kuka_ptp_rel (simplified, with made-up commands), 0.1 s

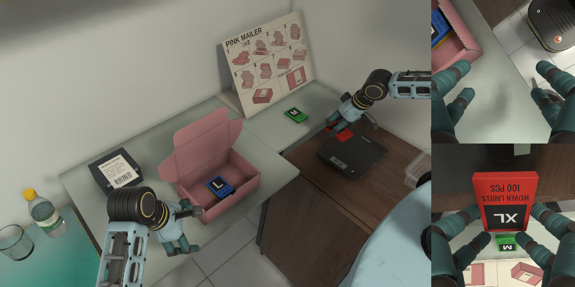R joints 13 100 -34 107 86 -49 -67, 438 -486 929, 32 -4 -95, 11 99 0, 51, tips 18 -31 131, 19 36 131, -19 22 130, -19 -23 130. L joints 36 46 -34 113 81 -94 11, 427 146 968, -4 -44 -90, -80 55 -23, 70, tips 19 43 131, 19 -43 131, -19 -43 131, -19 43 131. Torso joints 729. Base. Camera 107 313 1639, 54 -43 -72, -63 -77 -1

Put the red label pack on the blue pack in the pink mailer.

R: PTP_REL {A1 0.48, A2 -1.85, A3 2.90, A4 2.15, A5 -1.90, A6 -4.00, A7 2.54}
R: GRIP(35.3)
R: SET_middle({middle_x 0.0, middle_y 1.0, middle_z 0.8})
L: GRIP(70.0)
